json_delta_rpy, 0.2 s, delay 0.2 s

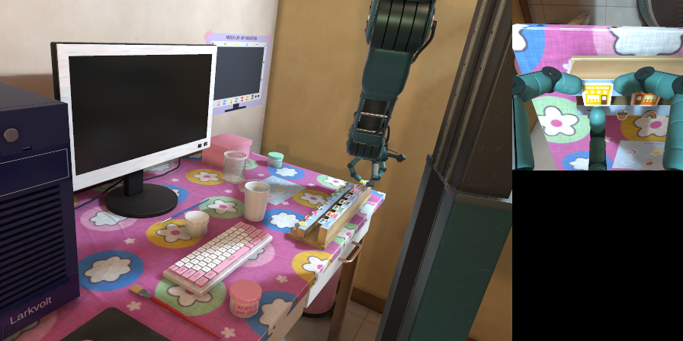R -5 -506 61, 0 0 -100, 76 64 0, 38, tips 0 -27 137, 24 14 136, -24 14 136. Base. Camera 188 798 548, 14 -92 -36, -98 -19 11

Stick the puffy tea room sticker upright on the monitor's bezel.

{"arm": {"grip": 0.12, "thumb": {"thumb_x": 0.0, "thumb_y": -0.4, "thumb_z": -0.9}, "index": {"index_x": 0.1, "index_y": -0.3, "index_z": -1.1}, "middle": {"middle_x": -0.5, "middle_y": -0.1, "middle_z": -0.9}}}
